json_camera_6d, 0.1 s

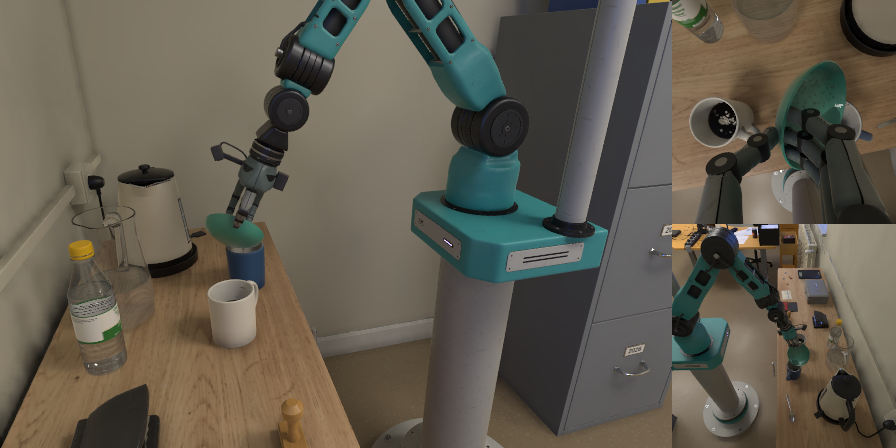R -185 -8 840, -43 87 26, -13 -35 93, 0, tips 0 -10 120, 19 7 123, 0 2 121, -19 4 122. Camera 489, 1 -93 -37
{"arm": {"position": [-0.185, -0.008, 0.840], "rotation": [-0.894, -0.361, -0.265, -0.134, -0.348, 0.928], "gripper": 0.000, "thumb": [0.000, -0.010, 0.120], "index": [0.019, 0.007, 0.123], "middle": [0.000, 0.002, 0.121], "ring": [-0.019, 0.004, 0.122]}}

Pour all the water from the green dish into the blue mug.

{"arm": {"position": [-0.189, -0.016, 0.843], "rotation": [-0.884, -0.439, -0.159, -0.049, -0.252, 0.966], "gripper": 0.000, "thumb": [0.000, 0.013, 0.107], "index": [0.019, -0.012, 0.113], "middle": [0.000, -0.008, 0.116], "ring": [-0.019, -0.012, 0.112]}}
